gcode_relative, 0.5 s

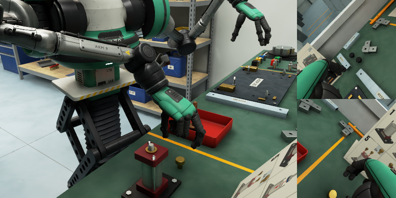R 419 -31 92, -1 0 -100, 95 32 -1, 64, tips 15 7 125, 24 86 126, 6 87 126, -10 40 66, -21 39 60. L 315 447 258, 1 0 -100, -100 0 -1, 96, tips 15 12 123, 21 -106 124, 4 -106 125, -12 -107 122, -28 -104 102. Base. Camera 777 -443 435, -69 60 -40, 66 75 -2

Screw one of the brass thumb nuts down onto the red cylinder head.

T1 G91 G1 X-0.2 Y0.4 Z-23.2 A-0.2 B-0.1 C0.0 S64.7
